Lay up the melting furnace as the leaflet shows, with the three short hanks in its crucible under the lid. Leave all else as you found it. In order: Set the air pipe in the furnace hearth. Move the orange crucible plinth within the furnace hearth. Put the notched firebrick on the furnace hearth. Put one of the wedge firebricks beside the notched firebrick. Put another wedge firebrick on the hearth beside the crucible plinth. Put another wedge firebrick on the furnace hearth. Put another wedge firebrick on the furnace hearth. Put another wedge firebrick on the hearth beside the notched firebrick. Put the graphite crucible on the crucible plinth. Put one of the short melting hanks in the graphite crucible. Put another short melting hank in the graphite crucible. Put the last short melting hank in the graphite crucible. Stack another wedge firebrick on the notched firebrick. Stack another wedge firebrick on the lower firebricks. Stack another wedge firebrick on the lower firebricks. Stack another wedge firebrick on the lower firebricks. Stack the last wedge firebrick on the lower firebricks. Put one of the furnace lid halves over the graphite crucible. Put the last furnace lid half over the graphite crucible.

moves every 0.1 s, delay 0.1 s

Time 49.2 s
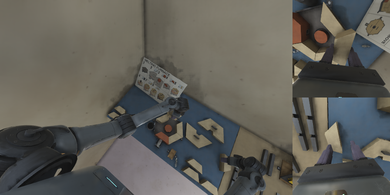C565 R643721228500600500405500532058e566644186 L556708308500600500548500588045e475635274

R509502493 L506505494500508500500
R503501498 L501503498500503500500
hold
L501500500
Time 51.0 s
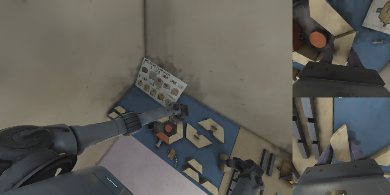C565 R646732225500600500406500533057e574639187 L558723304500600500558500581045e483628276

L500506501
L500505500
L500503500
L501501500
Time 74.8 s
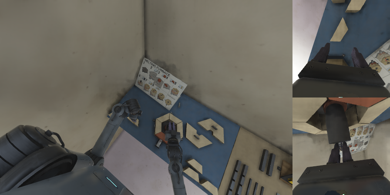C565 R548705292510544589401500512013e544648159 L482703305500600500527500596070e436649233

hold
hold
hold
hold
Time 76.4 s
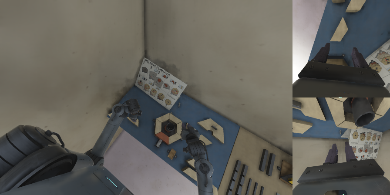C565 R574690286508578562401500513026e560645164 L482703305500600500527500596070e436649233

R546501485476501503497
R546503485476501503500
R537502488481500503500
R528499494486500502500e494494551
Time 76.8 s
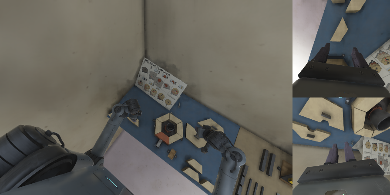C565 R593690279505594534401501514023e564644186 L482703305500600500527500596070e436649233

R521500494489501502500e469498553
R514503494489500503500e464497549
R513505493488500502500e481493537
R520503492487500502500e501490527
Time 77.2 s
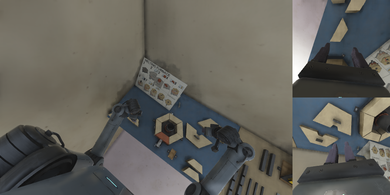C565 R602691277503598518401500515023e554642206 L482703305500600500527500596070e436649233

R527502490485500502500e515487521
R524502492487500502500e519488512
R514502495492500501500e513494504
R506502497496500500500e506499500
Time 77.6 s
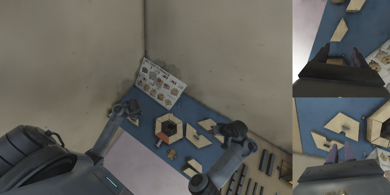C565 R611692273500600501401500515023e560638212 L482703305500600500527500596070e436649233

Re501501498
hold
hold
hold
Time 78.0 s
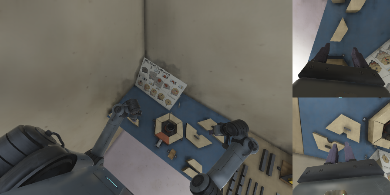C565 R612692273500600500401500515023e560638211 L482703305500600500527500596070e436649233

B499500503
B498499513
B497496526
B496494539
B495493551
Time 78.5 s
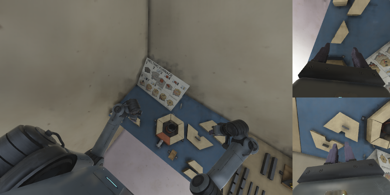C565 R613694274500600500401500512023e563640213 L483705304500600500525500597070e438652229

B494492560
B493491567
B492490571
B492489573
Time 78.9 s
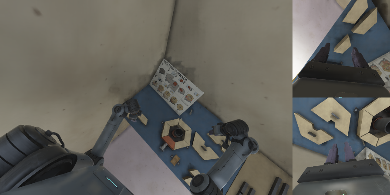C566 R607695280500600500400500508023e560641217 L476706304500600500521500598070e434652227

B492489572
B493490569
B494491563
B494493554
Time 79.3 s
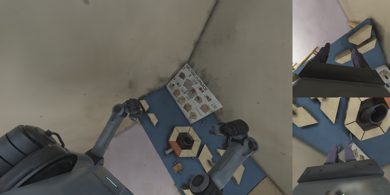C565 R605694277500600499401500510023e557640214 L474705303500600500523500597070e431651227

B495494543
B497496531
R501500500 B498498518
hold
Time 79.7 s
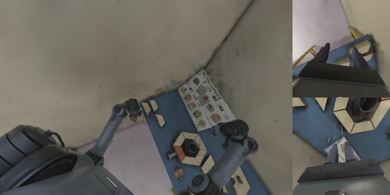C566 R609696272500600500401500513023e559641210 L479707303500600500526500597070e434653229

hold
hold
hold
hold
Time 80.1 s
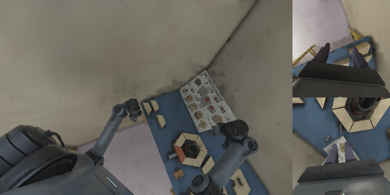C566 R610696270500600500401500515023e559641209 L481707303500600500527500596070e435653231

hold
R500503500e500503500 L500503500e500503500
R500510500e500510500 L500510500e500510500
R500518500e500517500 L500518500e500517500
R500524500e502521498 L500524500e498521501
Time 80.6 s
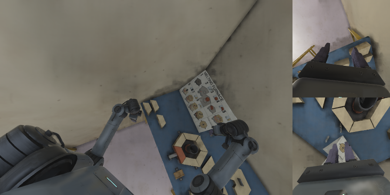C566 R610698270500600500401500515023e559645208 L481709303500600500527500596070e434656231

R500526500e504521496 L500526500e496522502
R500522500e501520498 L500522500e498520501
R500520500e500520500 L500520499e500519500
R500520500e500520500 L500519500e500520499
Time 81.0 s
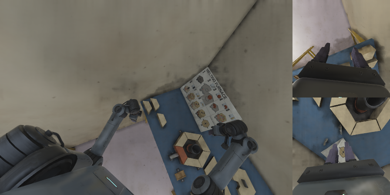C566 R616698275500600500401500515023e565643212 L486709308500600500528500596070e439655237

R500520500e500520501 L500520500e500520499
R500519500e499520501 L500520500e501520500
R500515500e497520503 L500516500e504520498
R500509500e495515505 L500508500e505515496
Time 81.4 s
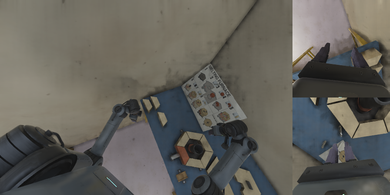C566 R611701271500600500401500515023e560647209 L481713304500600500527500596070e435658232

Le503506498
hold
hold
hold
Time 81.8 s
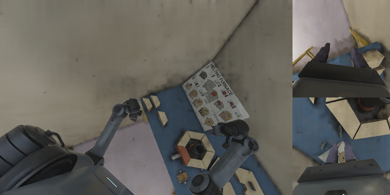C566 R610694271500600500401500515023e558640209 L480705303500600500527500596070e434651231

R500503499
R500513499500502500500
R501526498500505500500
R501535497500505500500
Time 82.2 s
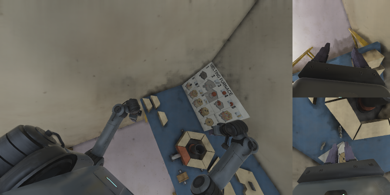C566 R610699271500600500401500517023e562641205 L480705304500600500527500596070e434652231

R501538498
R500537499501501500500
R500532500
R500523500
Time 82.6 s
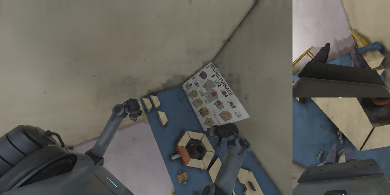C566 R610715270500600499402500521023e569639200 L480705303500600500527500596070e434652231

R500513500
R500506500
R500502500
hold
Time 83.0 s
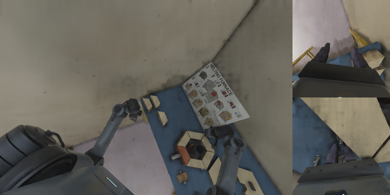C566 R610720270500600500402500521023e570639199 L480705303500600500527500596070e434652231

R500500500500500500483
hold
hold
hold
hold
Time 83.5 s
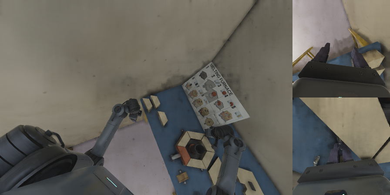C566 R610720270500600500402500521013e570639199 L480705303500600500527500596070e434652231

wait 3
R500498500
R500493500
R499482501
R499470501
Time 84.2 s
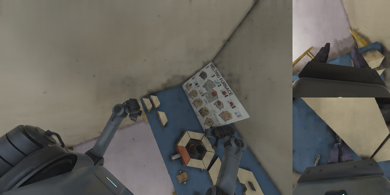C566 R610717270500600500402500521013e569640199 L480705303500600500527500596070e434652231

R499459502502501500500
R500451504505502499500
R499448508511503497500
R497449511518505496500
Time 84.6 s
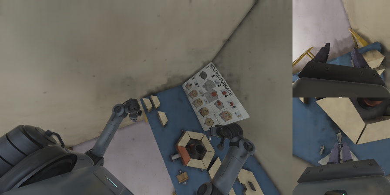C566 R610698272502600507403500523013e557643204 L480705303500600500527500596070e434652231

R495451510522506494500e456511502
R495454508525507492500e458513489
R493464505526507491500e471517463
R490475501526507491500e486520432
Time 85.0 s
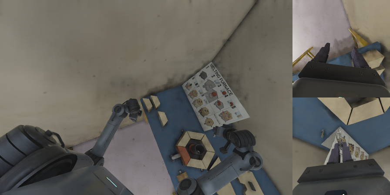C566 R608677276514591540405500532013e541649199 L480705304500600500527500596070e434652231

R485485495526506491500e492516406
R479492491526506490500e484506400
R474494485527506489500e472495406
R471493478527506488500e456487421
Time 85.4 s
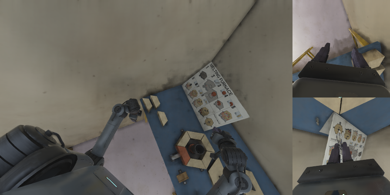C566 R601671273530567567409500541013e533652160 L480705303500600500527500596070e434652231

R469493471526507486500e441480439
R468494467525508486500
R470495468522507487500
R474496471517506489500
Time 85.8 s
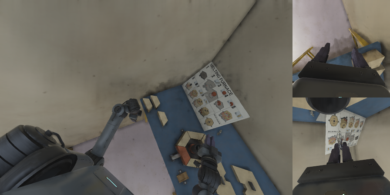C566 R587669260548531582414499550013e509642138 L480705303500600500527500596070e434652231

R483498481511504493500
R491501491506502496500
R497501497
R499501499501500499500
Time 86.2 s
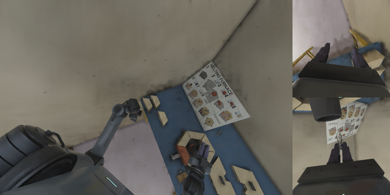C566 R581668253554515583416500554013e503637134 L480705304500600500527500596070e434652231

hold
hold
hold
hold
hold
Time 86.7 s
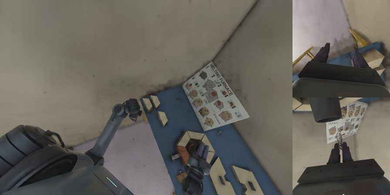C566 R581668253554514583416500554013e503637134 L480705303500600500527500596070e434652231

R501501498
R502504496
R501509496
R499514497
R498517498
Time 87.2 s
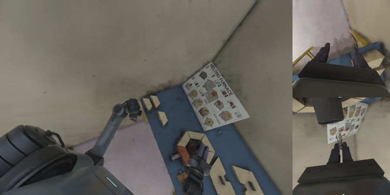C566 R581671252554514583416500554013e503637134 L480705303500600500527500596070e434652231

R499518498
R499517498
R499516498
R499514498
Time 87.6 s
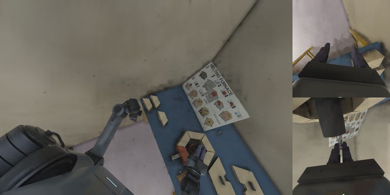C566 R580679251554514583416500554013e504638135 L480705303500600500527500596070e434652231

R499511498
R499507499
R500504500
hold
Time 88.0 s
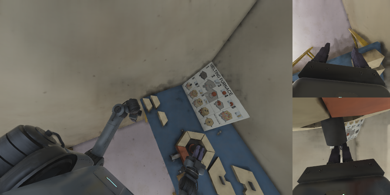C566 R580683250554514583416500554013e505639135 L480705303500600500527500596070e434652231

R500500500
hold
hold
R500500500500500500513
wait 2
R500499500
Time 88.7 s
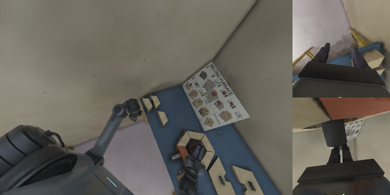C566 R580683250554514583416500554018e505639135 L480705303500600500527500596070e434652231

hold
R500500500
hold
hold
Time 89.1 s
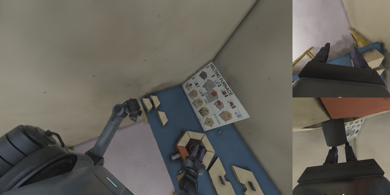C566 R580683250554514583416500554026e504639135 L480705303500600500527500596070e434652231

R501498500500501500500
R502496500499501501500
R505492502495503504500
R510488503490506507500
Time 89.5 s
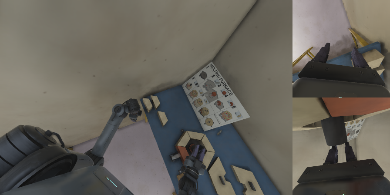C566 R581682250555516582417500555026e503638136 L480705303500600500527500596070e434652231

R515488504486509510529
R518492504483511514500
R520498504481511516500
R519503505480508517500
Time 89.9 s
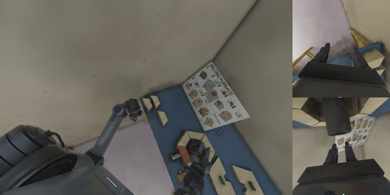C566 R588677252560543567426500567026e499642147 L480705303500600500527500596070e434652231

R517505506481503518500e522520540
R516505505481499519500e536520536
R516505504480494518500e542518538
R515505506480488517500
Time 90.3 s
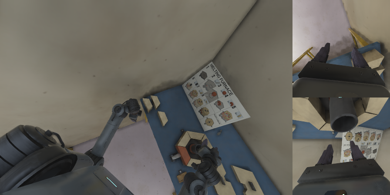C566 R595679254546575548427500568055e512650164 L480705303500600500527500596070e434651231

R515504505479482516500
R515503504477476514500
R515502504477471511500
R516501503479466508500
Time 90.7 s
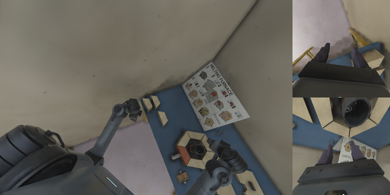C566 R602681257515595529409501542055e531652185 L480705303500600500527500596070e434652231

R517501503482462505500
R518501504484460502500
R519500505488458499500
R520500506492457498500
